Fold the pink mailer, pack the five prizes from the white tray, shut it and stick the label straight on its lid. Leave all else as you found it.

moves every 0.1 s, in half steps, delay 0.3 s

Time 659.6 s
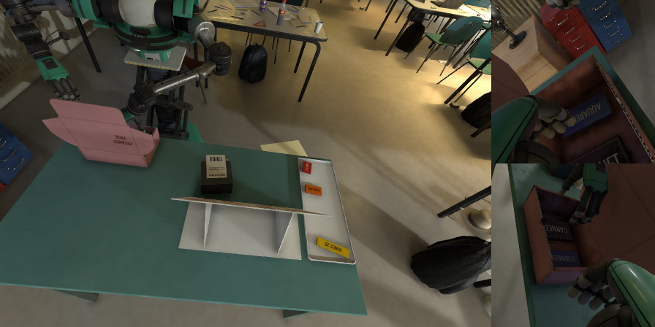C552 R338657445500600500572500431058t515511625i521583626m504584625r488584622l473586609e268616526 L403668411500600500600500504083t515502625i521404626m504404625r487403621l473405607e486615467

L521488505500460500500m500505500
L521486505500460500500t500498499i500503499m500505500r500504500l499500500
L521486505500462500500t500495500
L521486505500462500500t500494500i500504500m500504500r500504500l499501500
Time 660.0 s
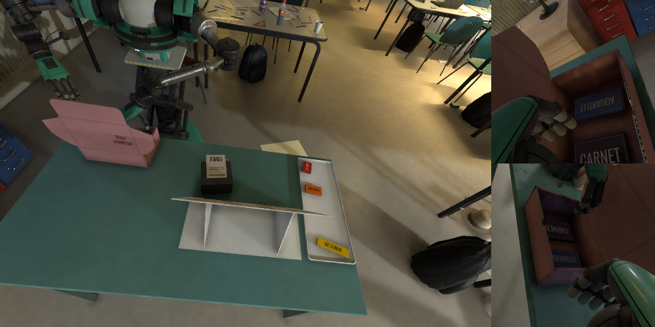C552 R338657445500600500573500431058t515511625i521583626m504584625r488584622l473586609e268616526 L407665412500600500595500532075t515498625i521408626m504408625r487409621l473411609e493612471

L521486505500460500500t500497500i500502500m500501500e520480517
L521488505500460500500t500493500i500505500m500502500r500504500l500501499
L519486504500460500500t500496500i500505500m500504500r500503500l500499499
L521486505500460500500t500495500i500502500m500502500r500505500l499501499
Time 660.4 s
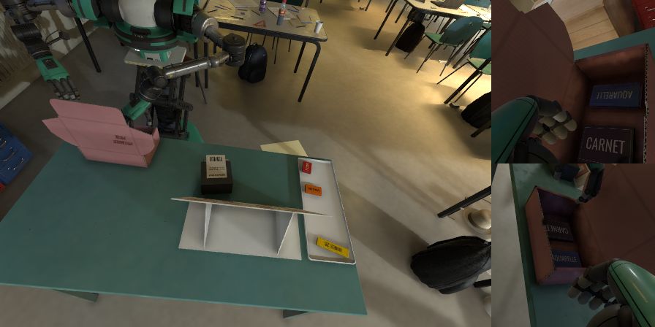C552 R338658445500600500573500431058t515511625i521583626m504584625r488584622l473586609e268616526 L412663413500600500582500557066t515493624i521411625m504413625r487413621l473414610e499609476

L521486505500460500500t500490499i500505500m500504499r500503500l499500498
L521486505500460500500t500496500i500505500m500504500r500504500l499496498
L521486505500462500500i500505500m500505500
L519488504501464498500t500497500m500501500l499501499
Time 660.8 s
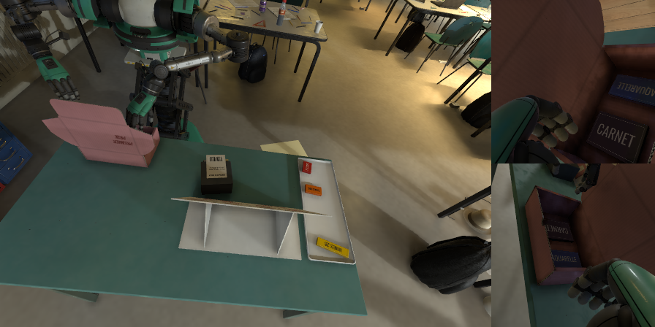C552 R338658445500600500573500431058t515511625i521583626m504584625r488584622l473586609e268616526 L416660414500600500562500579057t515488624i521416625m504416625r487418621l473419611e502606479

L513492502501476498500t500501500m500502500l500502500
Lm500501500l500503500
hold
hold
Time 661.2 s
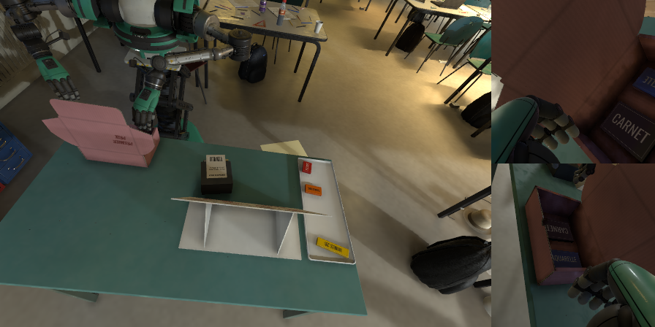C552 R338657445500600500573500431058t515511625i521583626m504584625r488584622l473586609e268616526 L420657415500600500539500592047t515483624i521421625m504420625r487421621l472417609e504605481

B500501500
B501505500
B503511500
B504517500
B505523500
